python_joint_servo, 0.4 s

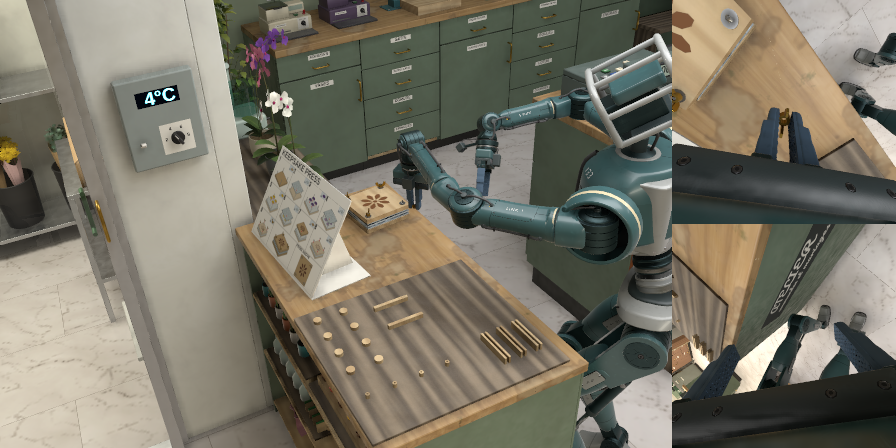R joints 93 44 -95 92 -57 70 -153, 470 -107 963, -16 55 -82, 19 -80 -57, 110. L joints 86 7 -68 47 74 -101 132, 605 76 978, 0 -4 -100, -100 -8 0, 13. Torso joints 366. Base. Camera -243 1588 2034, 51 -67 -54, -83 -56 -9
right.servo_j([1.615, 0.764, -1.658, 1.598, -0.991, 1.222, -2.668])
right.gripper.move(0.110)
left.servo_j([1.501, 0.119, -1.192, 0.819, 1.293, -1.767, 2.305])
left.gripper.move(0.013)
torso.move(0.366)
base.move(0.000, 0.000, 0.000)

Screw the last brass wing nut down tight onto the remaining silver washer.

right.servo_j([1.614, 0.766, -1.658, 1.598, -0.991, 1.221, -2.670])
left.servo_j([1.521, 0.029, -1.207, 0.728, 1.258, -1.764, 2.373])
left.gripper.move(0.000)
